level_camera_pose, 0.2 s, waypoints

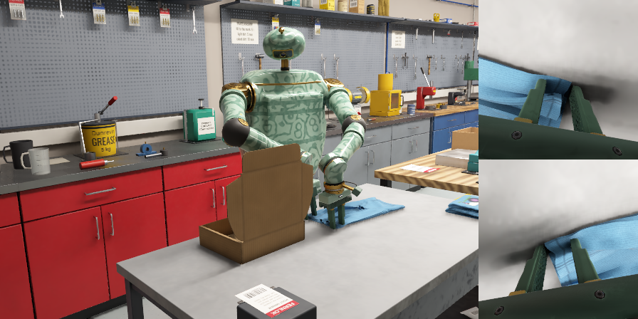R 243 509 1515, 16 99 2, 82 -14 55, 33. L 320 508 1408, 10 99 9, -82 13 -55, 33. Base. Camera 525, -1 19 98, 100 4 0
R561627629516599502582486555033 L580627602510599509418513445033 B500500500

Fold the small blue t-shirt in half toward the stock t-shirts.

R561628629 L580628602
